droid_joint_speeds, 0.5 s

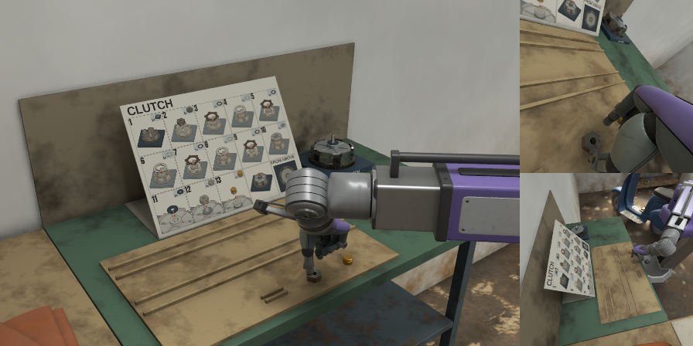R joints -54 87 72 -35 -97 105, 456 368 50, 0 0 -100, 60 -80 0, 21, tips 15 20 122, 15 75 123, 6 36 87, -9 31 79, -18 32 71. Torso joints 638. Base. Camera -258 863 656, 80 -42 -44, -46 -89 1

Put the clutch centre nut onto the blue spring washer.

[0.00, -0.08, 0.003, 0.00, 0.08, 0.03, 0.77, 0.000, 0.000, 0.000, 0.000, 0.000, 0.000, 0.000, 0.000, 0.000, 0.000, 0.000, 0.000, 0.000, 0.000, 0.000, 0.000, 0.000, 0.000, 0.000]
